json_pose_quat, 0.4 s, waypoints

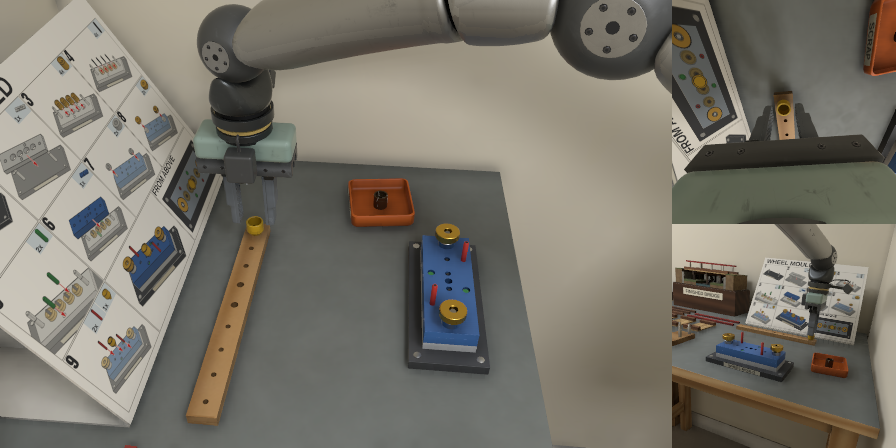R 704 -267 45, 0 0 -100, -100 0 0, 32. Base. Camera 546 321 532, 7 -76 -64, -100 -9 0
{"arm": {"position": [0.704, -0.267, 0.045], "rotation": [0.000, -0.707, 0.707, 0.001], "gripper": 0.032}, "base": [0.000, 0.000, 0.000]}

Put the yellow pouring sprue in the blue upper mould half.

{"arm": {"position": [0.704, -0.267, 0.033]}}
